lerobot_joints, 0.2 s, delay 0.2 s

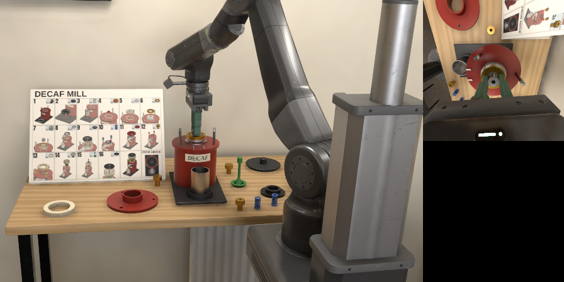R joints -27 41 74 0 64 -66, 582 192 180, 0 0 -100, 100 5 0, 24. Torso joints 491. Base. Camera -926 435 652, 93 -18 -32, -18 -98 3
{"j1.pos": -26.8, "j2.pos": 41.5, "j3.pos": 74.4, "j4.pos": 0.1, "j5.pos": 63.9, "j6.pos": -66.3, "grip.pos": 21, "t1.pos": 490.8, "forward.pos": 0.0, "left.pos": 0.0, "turn_left.pos": 0.0}

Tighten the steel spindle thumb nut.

{"j1.pos": -26.9, "j2.pos": 41.5, "j3.pos": 74.5, "j4.pos": -0.1, "j5.pos": 63.8, "j6.pos": -18.0, "grip.pos": 13, "t1.pos": 490.7, "forward.pos": 0.1, "left.pos": -0.1, "turn_left.pos": 0.0}
